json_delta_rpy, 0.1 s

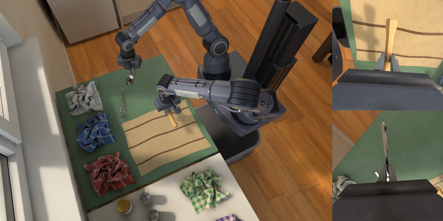R 501 -286 880, 0 1 -100, -79 62 0, 6. L 434 -3 866, 0 -1 -100, 100 -3 0, 17. Base. Camera 651 490 1867, -19 -44 -88, -90 44 -3

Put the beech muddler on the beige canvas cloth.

{"right": {"position": {"x": -4.6, "y": 6.5, "z": 0.6}, "rotation": {"roll": 0.0, "pitch": 0.0, "yaw": 3.7}, "grip": 0.00}, "left": {"position": {"x": 4.0, "y": 11.8, "z": -2.2}, "grip": 0.00}}
